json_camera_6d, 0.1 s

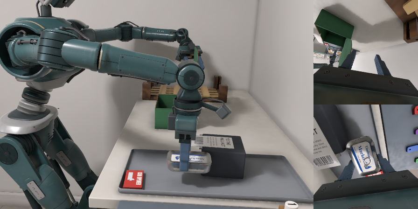R 70 133 757, -2 96 29, -16 28 -95, 67. L 184 -172 1439, 27 82 -50, 93 -9 35, 56. Base. Camera 410, 2 -96 -28
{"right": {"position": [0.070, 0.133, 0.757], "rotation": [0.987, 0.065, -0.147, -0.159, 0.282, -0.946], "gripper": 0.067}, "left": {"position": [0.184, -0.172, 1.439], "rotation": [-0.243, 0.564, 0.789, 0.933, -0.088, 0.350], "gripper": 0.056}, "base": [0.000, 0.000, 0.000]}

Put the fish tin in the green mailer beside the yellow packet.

{"right": {"position": [0.070, 0.093, 0.758], "rotation": [0.987, 0.067, -0.148, -0.161, 0.282, -0.946], "gripper": 0.062}, "left": {"position": [0.184, -0.172, 1.439], "rotation": [-0.243, 0.564, 0.789, 0.933, -0.088, 0.350], "gripper": 0.056}, "base": [0.000, 0.000, 0.000]}
